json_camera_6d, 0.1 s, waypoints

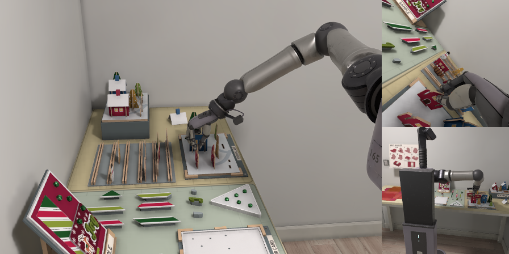R 18 57 1135, -10 90 43, -99 -4 -13, 0, tips 13 33 104, 21 44 106, 5 44 106, -9 37 47. Base. Camera 614, 1 -90 -43
{"arm": {"position": [0.018, 0.057, 1.135], "rotation": [0.102, 0.438, -0.893, -0.990, -0.041, -0.134], "gripper": 0.000, "thumb": [0.013, 0.033, 0.104], "index": [0.021, 0.044, 0.106], "middle": [0.005, 0.044, 0.106], "ring": [-0.009, 0.037, 0.047]}, "base": [0.000, 0.000, 0.000]}

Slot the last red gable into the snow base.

{"arm": {"position": [0.018, 0.061, 1.137], "rotation": [0.102, 0.439, -0.893, -0.990, -0.042, -0.134], "gripper": 0.000, "thumb": [0.016, 0.052, 0.096], "index": [0.018, 0.034, 0.102], "middle": [0.004, 0.034, 0.100], "ring": [-0.009, 0.037, 0.047]}, "base": [0.000, 0.000, 0.000]}
